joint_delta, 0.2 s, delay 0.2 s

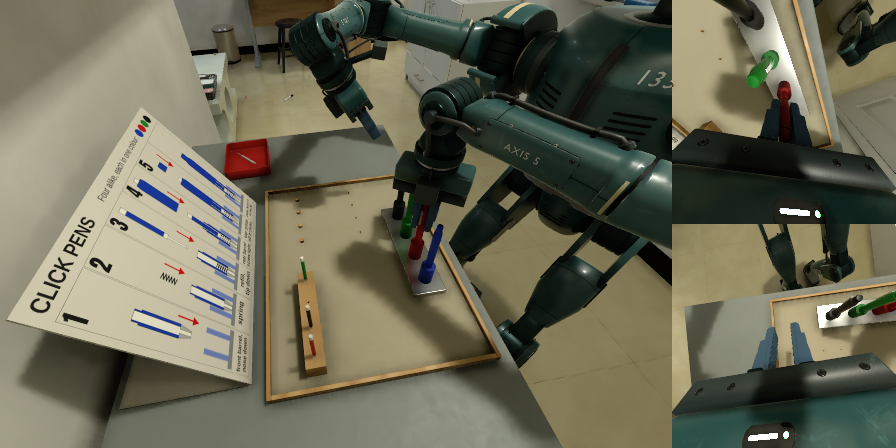R joints 108 54 -100 94 -51 111 -117, 375 -260 180, -51 15 -85, 29 96 -1, 20. L joints 96 8 -88 90 95 -93 115, 419 -43 113, 0 0 -100, -54 84 0, 13. Torso joints 257. Base. Camera 737 209 503, -34 -61 -72, -85 52 -3

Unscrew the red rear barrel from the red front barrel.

R502499501498502503501500 L510501493501507509993495 T498 B500500500
